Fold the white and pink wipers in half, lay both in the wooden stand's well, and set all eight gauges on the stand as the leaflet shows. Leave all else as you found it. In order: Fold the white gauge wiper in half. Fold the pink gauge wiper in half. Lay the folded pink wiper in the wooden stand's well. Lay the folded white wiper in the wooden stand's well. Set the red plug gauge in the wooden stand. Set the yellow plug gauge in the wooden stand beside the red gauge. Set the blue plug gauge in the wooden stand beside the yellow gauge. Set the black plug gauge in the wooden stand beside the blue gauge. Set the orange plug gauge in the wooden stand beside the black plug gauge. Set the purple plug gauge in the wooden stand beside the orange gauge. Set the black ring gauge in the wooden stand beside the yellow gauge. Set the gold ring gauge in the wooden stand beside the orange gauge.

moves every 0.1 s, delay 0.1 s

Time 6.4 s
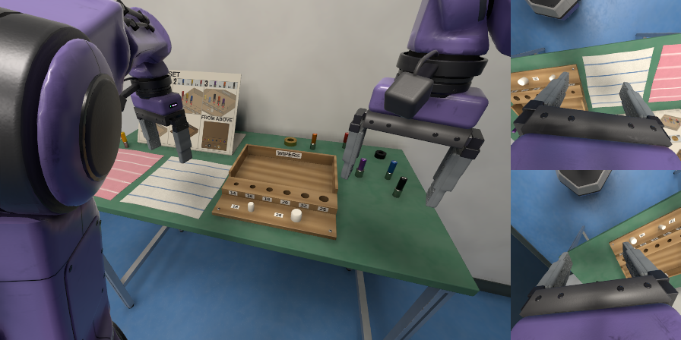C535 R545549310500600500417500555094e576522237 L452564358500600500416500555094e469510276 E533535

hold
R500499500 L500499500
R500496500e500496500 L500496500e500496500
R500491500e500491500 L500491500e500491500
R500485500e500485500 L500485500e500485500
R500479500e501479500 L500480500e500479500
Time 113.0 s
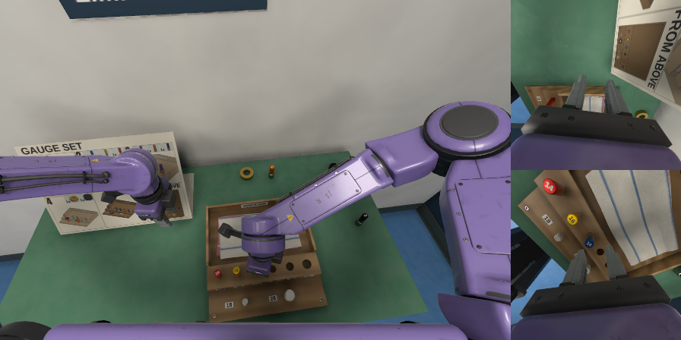C554 R506653287501600500522500598036e576560307 L441644314500600500505500600036e380549273 E500554

R567499529
R570502530
R571503530500500500500
R572503530
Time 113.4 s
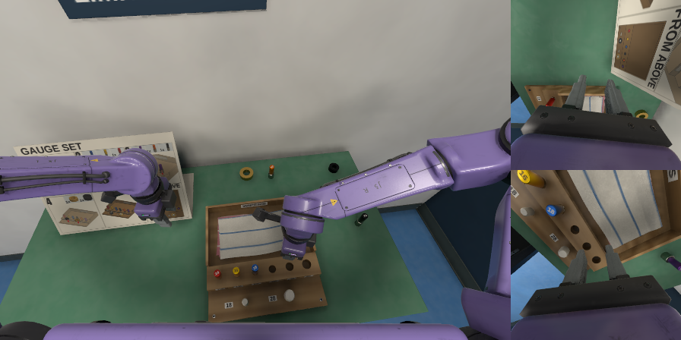C554 R525652296500600500522500598036e596556298 L440644314500600500505500600036e380549272 E500554

R572503530
R572503531
R572504531
R572504531
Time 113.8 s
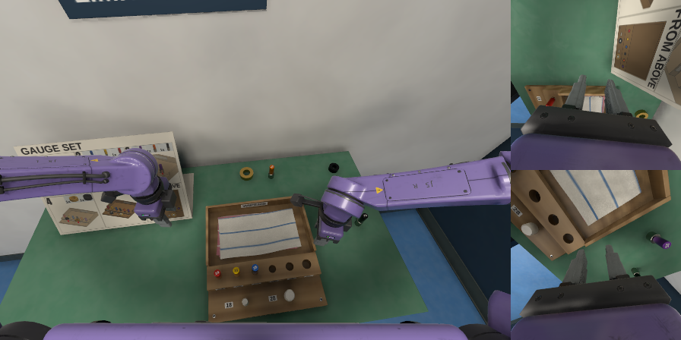C554 R545653305500600500522500598036e614555283 L440644314500600500505500600036e380549272 E500554

R572504531
R571504531
R566507529500500500500
R559510525
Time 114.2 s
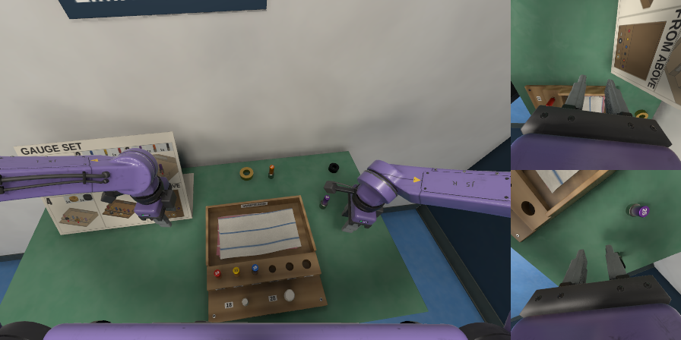C554 R569654315499600500522500598036e625557269 L440644314500600500505500600036e380549272 E500554

R544512519
R530512513
R516509507
hold
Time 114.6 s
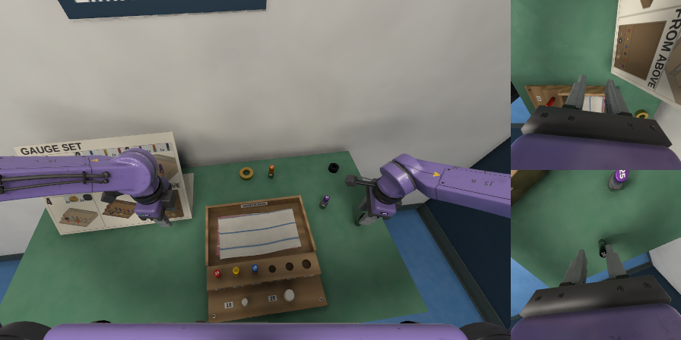C554 R583657321499600500522501598036e628560264 L440644314500600500505500600036e380549272 E500554

hold
hold
R501500500
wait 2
R502502502
R504506504
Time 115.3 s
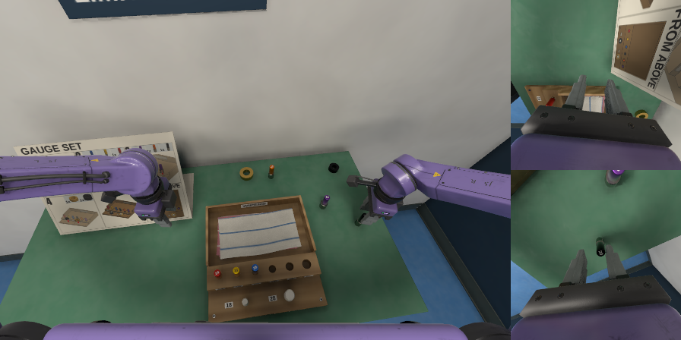C554 R584658321499600500522500598036e628561264 L440644314500600500505500600036e380549272 E500554

R506512505
R506517506
R505522504
R503524502
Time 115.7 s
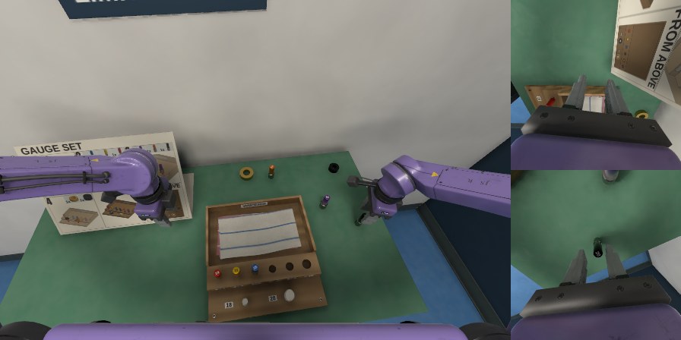C554 R585661323499600500522500598036e627561266 L440644314500600500505500600036e380549273 E500554

R501521500
R500515500
R500509500501500500500
hold
